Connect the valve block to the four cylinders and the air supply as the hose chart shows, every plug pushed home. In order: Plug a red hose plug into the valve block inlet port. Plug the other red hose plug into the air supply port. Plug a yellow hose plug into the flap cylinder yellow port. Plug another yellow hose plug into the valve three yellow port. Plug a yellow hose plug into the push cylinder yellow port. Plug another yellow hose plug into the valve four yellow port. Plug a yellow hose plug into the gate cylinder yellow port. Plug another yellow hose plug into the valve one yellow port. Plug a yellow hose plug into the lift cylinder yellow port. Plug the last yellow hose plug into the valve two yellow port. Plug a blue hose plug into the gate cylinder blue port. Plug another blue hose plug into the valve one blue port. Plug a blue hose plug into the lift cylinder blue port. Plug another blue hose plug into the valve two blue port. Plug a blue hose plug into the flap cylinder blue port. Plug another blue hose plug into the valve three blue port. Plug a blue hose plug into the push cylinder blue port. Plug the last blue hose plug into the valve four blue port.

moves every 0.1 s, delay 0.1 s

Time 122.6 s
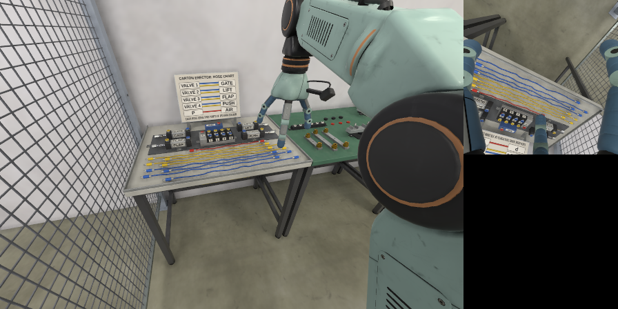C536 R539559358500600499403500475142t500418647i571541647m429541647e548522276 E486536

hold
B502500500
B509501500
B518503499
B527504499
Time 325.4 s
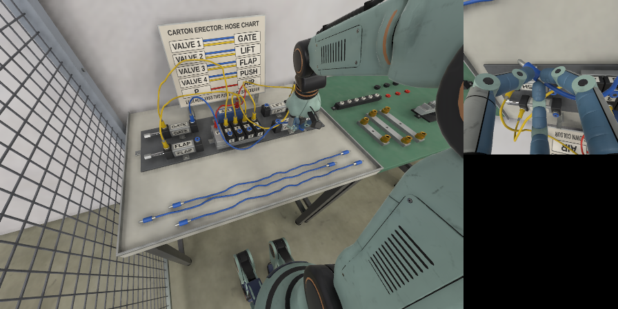C553 R556602358515597520407507536009t500482647i509502645m490503645e548509265 E483553

R445498507509504526500
R446499506508504526500
R446499507506504527500
R445500507505504527500
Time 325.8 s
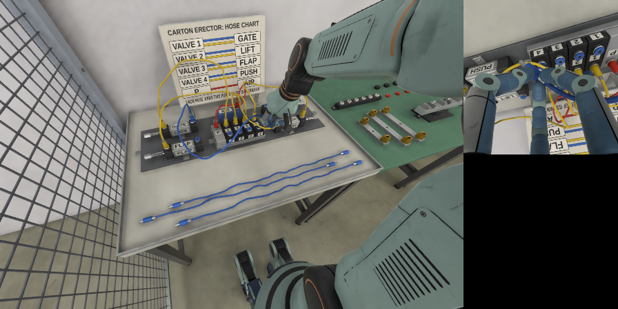C553 R532601361481593532415469542009t500482647i509502645m490503645e548508262 E483553

R448501507505504526500
R451503506505503525500
R461508507504502519500
R471513507502502513500
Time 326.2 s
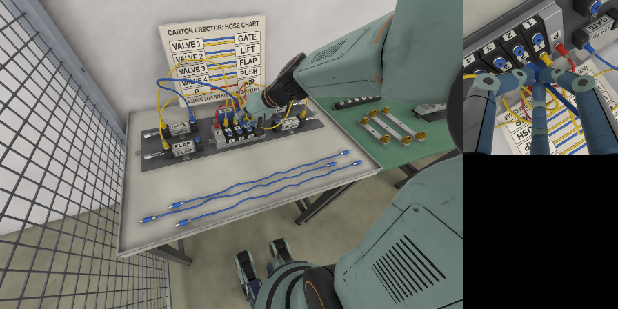C553 R509601364452579540434438542009t500482647i509502645m490503645e548509264 E483553

R482514505501501507500
R491513503
R496508502
hold
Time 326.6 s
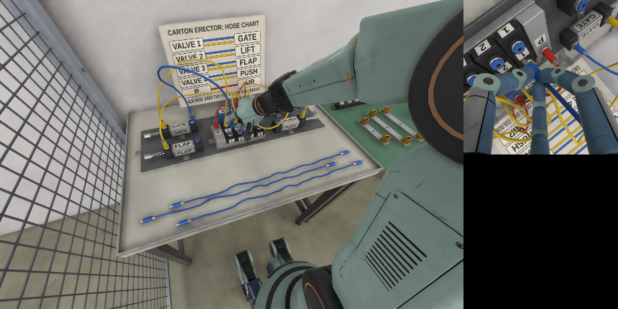C553 R502607366447574541440432542009t500482647i509502645m490503645e547511269 E483553

hold
hold
hold
hold
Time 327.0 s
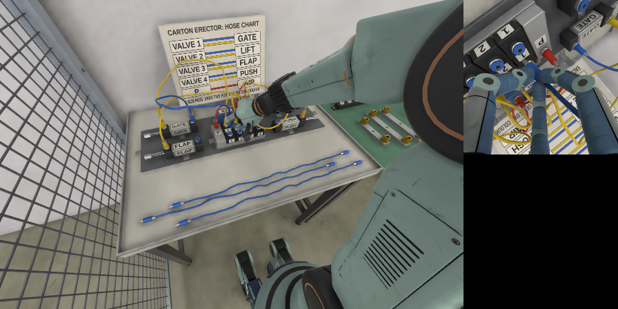C553 R502607367446574541440432542009t500482647i509502645m490503645e547511270 E483553

hold
hold
hold
hold
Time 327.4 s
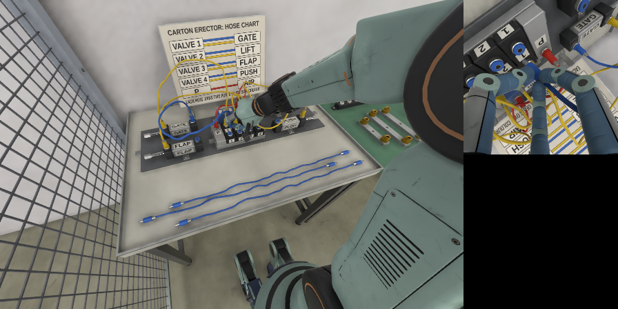C553 R502607367446574541440432542009t500482647i509502645m490503645e547511270 E483553

R500502500499501502500
R500503499497504503500
R500505499496505504500
R499505499496505504500
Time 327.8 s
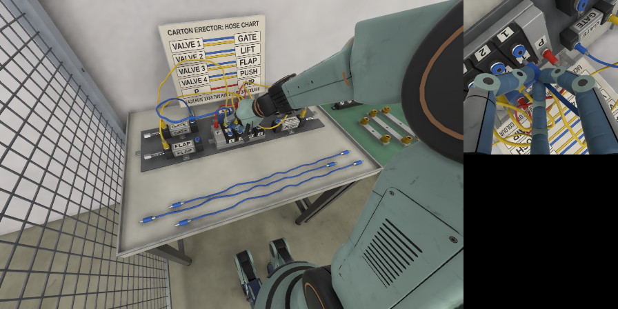C553 R502608366446573541443432546009t500482647i509502645m490503645e547511270 E483553

R500505500496505503500
R500505500497504502500
R500506500
R500506500
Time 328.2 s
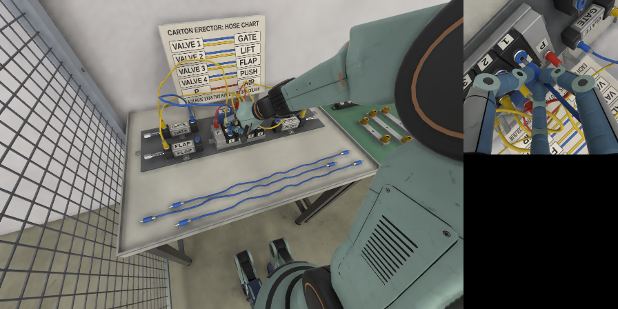C553 R502610366445573541449432553009t500482647i509502645m490503645e546511272 E483553

R500505500
R500505500
R501505499500500501500
R501506499
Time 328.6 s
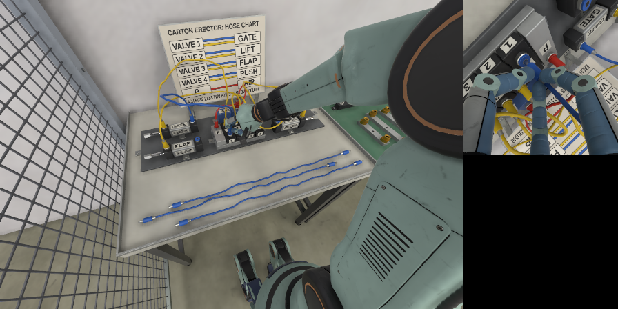C553 R502612366445573541450432553009t500482647i509502645m490504645e546512273 E483553

R501507499
R501507499
R500506500
hold
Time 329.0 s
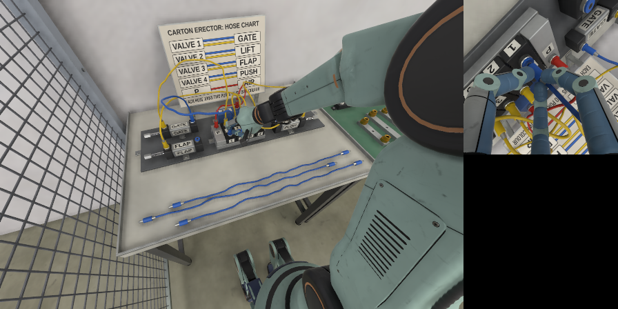C553 R502614366444572542450431553010t500482647i509504645m490505645e546512274 E483553

hold
hold
hold
R501507500
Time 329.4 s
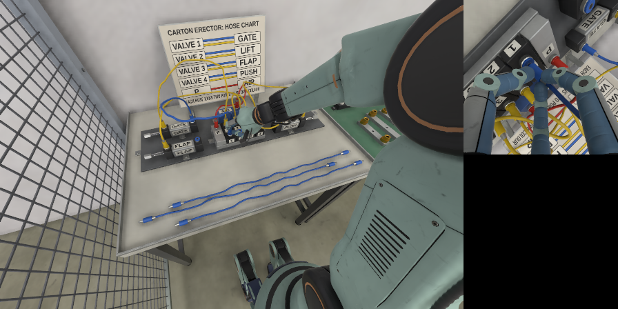C553 R502614366444572542450431553010t500482647i509504645m490506645e546512274 E483553

R501511500
R502513499
R502515499i489493494m510492494
R501516499i489493494m509492494
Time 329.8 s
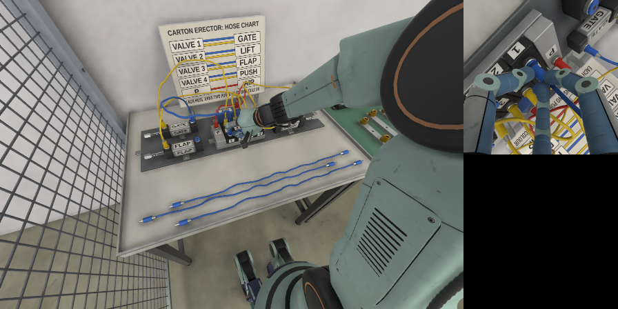C553 R503616366444572542451431552013t500482647i510508646m491510646e546513275 E483553

R501515499
R501515500i490492495
hold
hold
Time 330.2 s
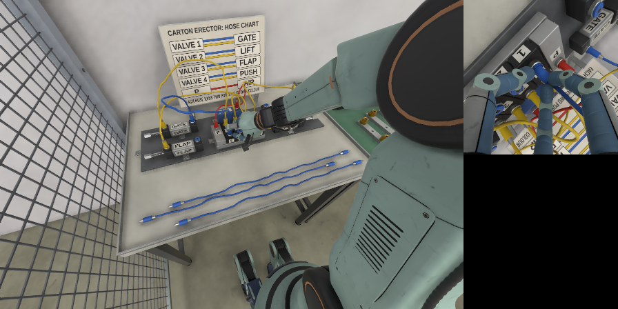C553 R504618366443571542451430552019t500482647i510514647m491515646e546513277 E483553

hold
R497505502
R495497504
R495491504
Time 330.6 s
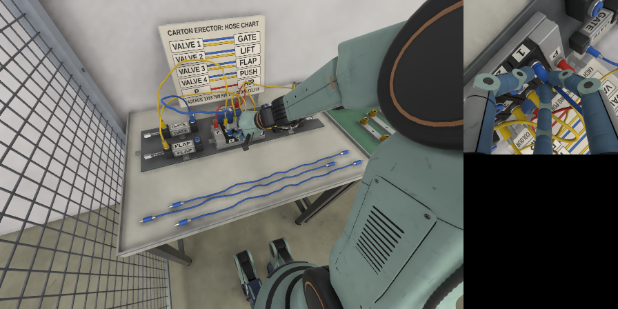C553 R503617365444571542451430552015t500482647i510511647m491511646e546513276 E483553

R497488502i490496496m509495495
R498491501i493503498m508500497
Rm508501497
Ri493503498m509501496
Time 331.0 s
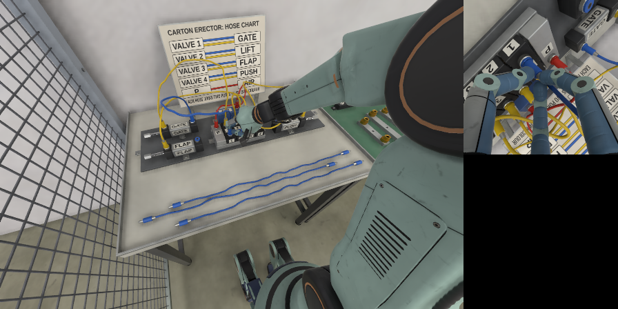C553 R502613366445572541450432553007t500482647i507503645m492504644e546512274 E483553

Ri493501497
Ri492500497m509500496
Rt500502500i499503500m499502501
R501498499i508506502m493504503
R503496498i509507502m492505503
R506494496i509507502
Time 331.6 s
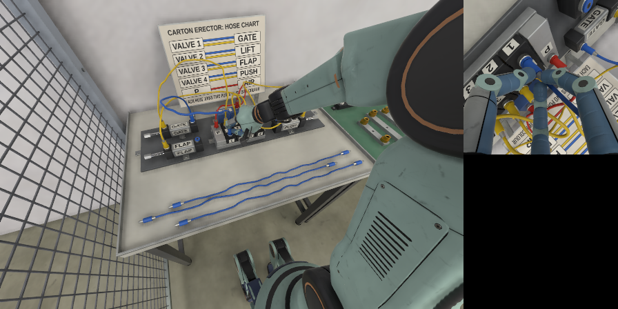C553 R502613366445572541450432553011t500484647i510506646m489506646e546512273 E483553

R510492493i502502500m499501500
R514487489i499499500
R519480486
R523472483
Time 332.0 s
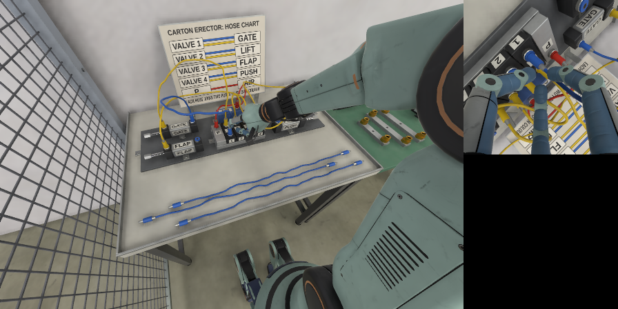C553 R507608362445572541450431553017t500484647i515509647m486508647e547510268 E483553

R526464480
R528461478500500498500
R529462476500499495500
R530471474501498489500
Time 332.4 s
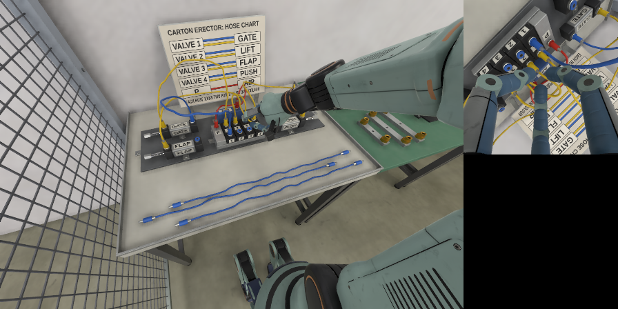C553 R519592353446573542449432553016t500484647i514508647m486508647e548507252 E483553

R531482471501496483500
R533491469501495479500
R536497468502495476500
R538501470502495474500
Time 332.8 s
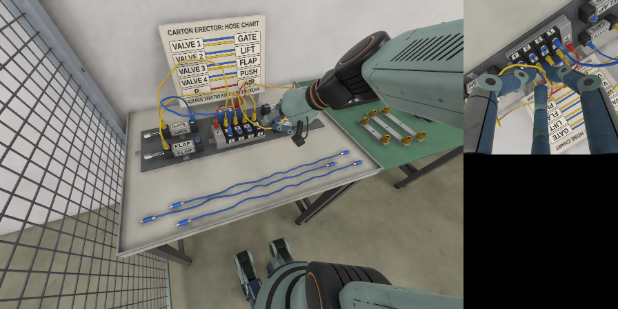C553 R534585340463583541430446547016t500484647i514508647m486508647e546507234 E483553

R540503473501496473500
R543505480499496472500
R545508487497496472500
R546510497495496473500
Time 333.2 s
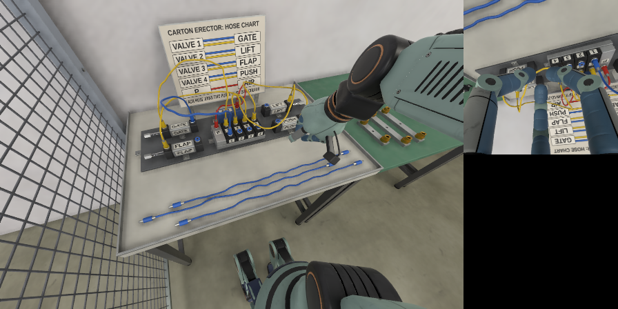C553 R552587330495591541412477541016t500484647i514508647m486508647e544509221 E483553

R547512505494496474500
R546513512493495474500
R545515516492493474500
R543517520491492475500
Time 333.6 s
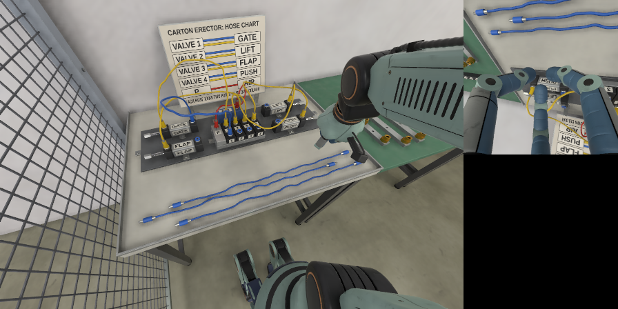C553 R573593332526591533407514534016t500484647i514508647m486508647e545507228 E483553

R542519522490491476500
R540522523489490477500
R539525522489489478500
R535529520488488480500
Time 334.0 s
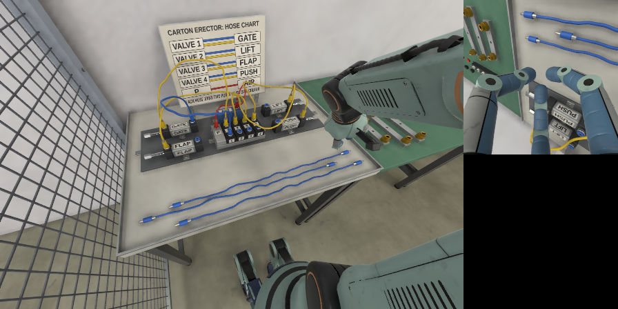C553 R592601341551582525414549516016t500484647i514508647m486508647e547507247 E483553

R532533519487486481500
R528536517487486484500
R524539514488487487500
R518537510492490491500
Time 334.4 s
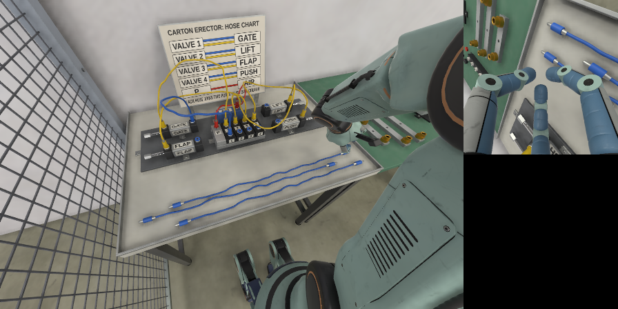C553 R606615348566572522429569489016t500484647i514508647m486508647e550510269 E483553

R514535507495494494500
R510528505498497497500
R507521503
R504512501500499500500
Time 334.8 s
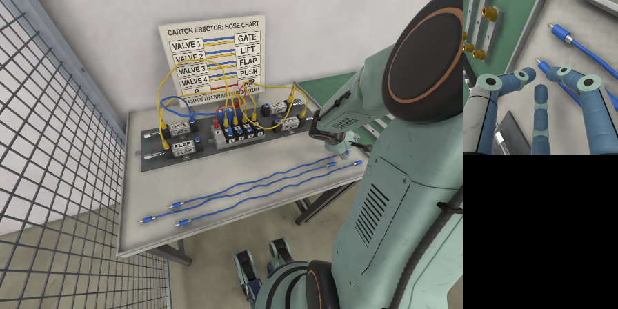C553 R612628351570568523435573479016t500484647i514508647m486508647e553516284 E483553

hold
hold
R502503502500499500500
R504506504500498500500
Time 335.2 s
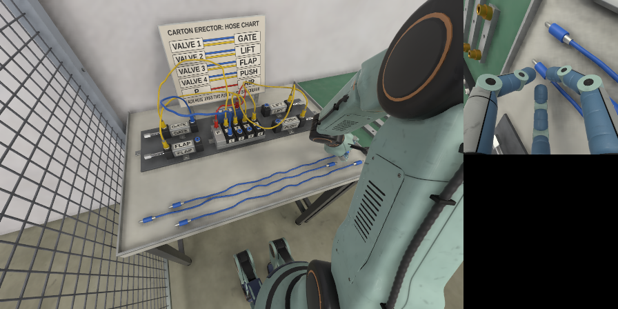C553 R613630352569568523435573478016t500484647i514508647m486508647e554518286 E483553

R504508504
R503507503500499500500
R501506501
R500506500
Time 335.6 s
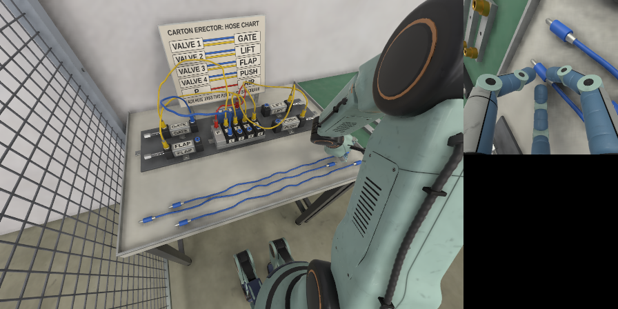C553 R614633353569568524436573477016t500484647i514508647m486508647e555519289 E483553

R500506500
R500506500
hold
hold
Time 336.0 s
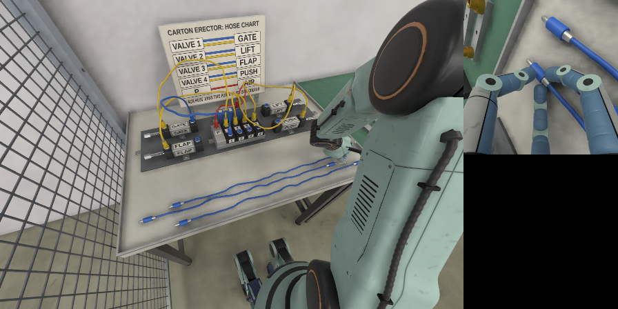C553 R614635353569568524436573477015t500484647i514506647m486507646e555520291 E483553

Ri500502500
Rm501501501
Rt500498500i490496498m510495498
Ri484493492m515493493
hold
Ri488496493m511497494
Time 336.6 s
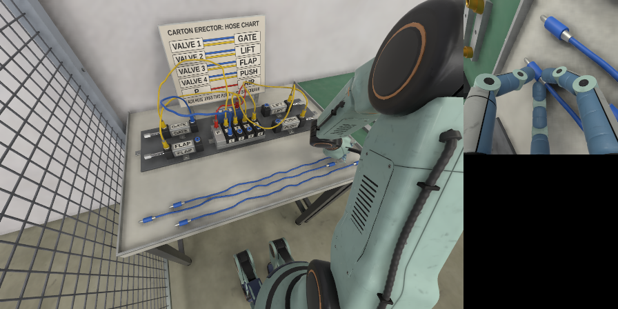C553 R614636353569568524436573477009t500483647i510503645m490503646e555521291 E483553

Ri489499495m511500495
hold
hold
hold
